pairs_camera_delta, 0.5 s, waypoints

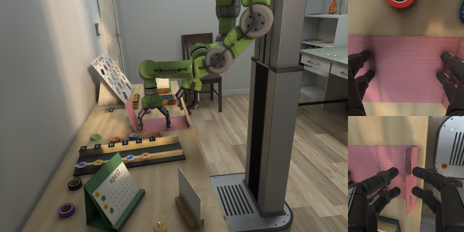R 53 -43 1179, -24 90 37, 97 19 17, 21, tips 19 -19 146, 18 18 146, -18 17 146, -18 -18 146. L -89 40 1147, 7 91 40, -99 9 -4, 108, tips 18 62 147, 18 -62 147, -18 -62 147, -18 62 146. Base. Camera 503, -7 -91 -40

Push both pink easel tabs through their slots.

R: position x=+19 y=+4 z=+3 rotation rx=-0.9 ry=-4.6 rz=+10.9 grip=-14 thumb thumb_x=+0 thumb_y=+9 thumb_z=-2 index index_x=+0 index_y=-11 index_z=-3 middle middle_x=+0 middle_y=-11 middle_z=-3 ring ring_x=+0 ring_y=+11 ring_z=-3 | L: position x=+4 y=+9 z=+3 rotation rx=-0.2 ry=-0.4 rz=+0.1 grip=-15 thumb thumb_x=+0 thumb_y=+0 thumb_z=+0 index index_x=+0 index_y=+6 index_z=+1 middle middle_x=+0 middle_y=-2 middle_z=-1 ring ring_x=+0 ring_y=-1 ring_z=+0 | base forward=+0 left=+0 turn_left=+0.0
